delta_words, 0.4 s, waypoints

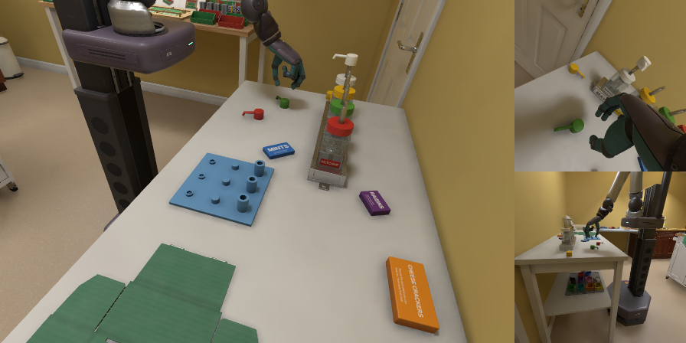R 114 338 875, -1 100 0, 99 1 -14, 36, tips 15 23 124, 24 74 125, 6 74 125, -10 40 66, -21 39 59. Base. Camera 1289, 4 63 78, 100 -7 0

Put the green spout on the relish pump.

R right 10 down 32 away 20 ccw 15 open 7t500495501i500502500m500502500r500500500l500500501 B500500500
